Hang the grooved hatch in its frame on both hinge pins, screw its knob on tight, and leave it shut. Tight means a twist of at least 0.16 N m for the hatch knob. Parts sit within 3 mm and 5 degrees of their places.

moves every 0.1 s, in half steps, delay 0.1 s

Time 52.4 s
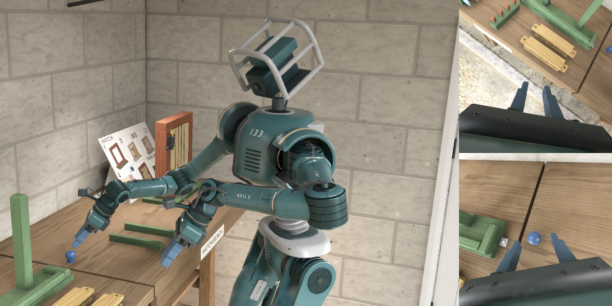C515 R384685654439579492487500599060e463650717 L467653558447585494488500599030e556596519

hold
hold
R497514497
R495528494
R493540492
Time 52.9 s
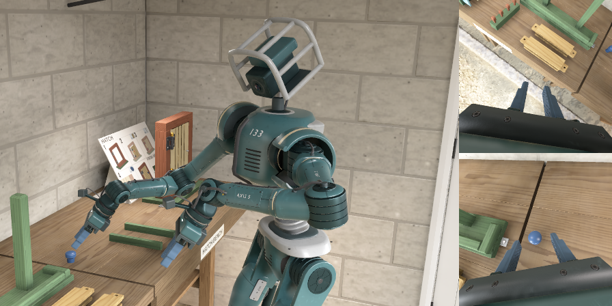C515 R384686653439579492487500599060e463651717 L467653558447585494488500599030e556596519

R489542491500500500496
R485538492
R480530496500500500494
R483522499
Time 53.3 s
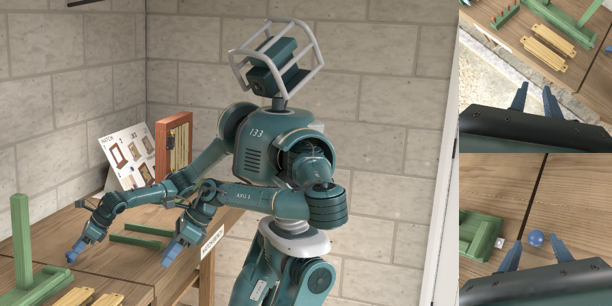C515 R382695651439579492487500599056e463652714 L467653558447585494488500599030e556596519

R487516498
R494510500
R498504501
hold
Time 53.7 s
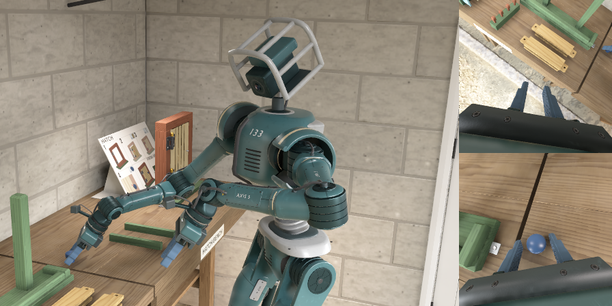C515 R379699651439579492487500599054e462651711 L467653558447585494488500599030e556596519

R500500500500500500471
hold
hold
hold
